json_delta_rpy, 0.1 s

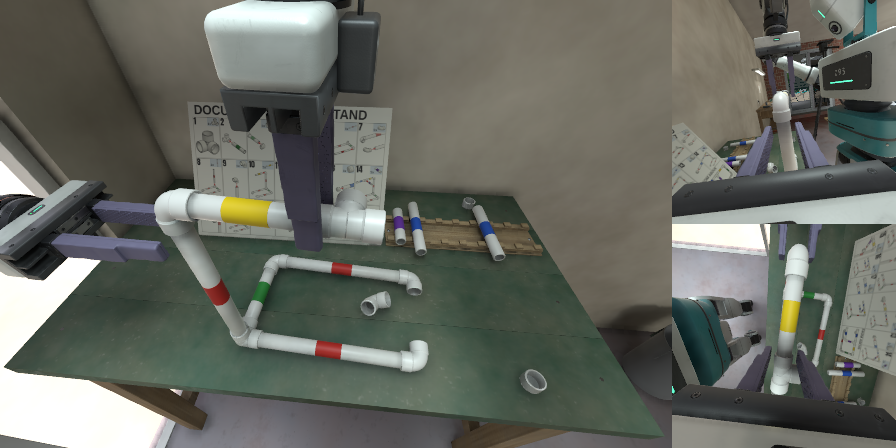R 345 -28 359, 3 -1 -100, 94 -33 3, 46. L 404 148 305, -28 -96 0, -96 28 -1, 42. Base. Head -10 44. Camera 151 -14 535, 71 -12 -69, -17 -98 0

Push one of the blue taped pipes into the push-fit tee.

{"right": {"position": {"x": 0.1, "y": 0.0, "z": 14.0}}, "left": {"position": {"x": 0.6, "y": 2.0, "z": 9.1}, "rotation": {"roll": 0.0, "pitch": 0.0, "yaw": -0.7}, "grip": 0.09}}
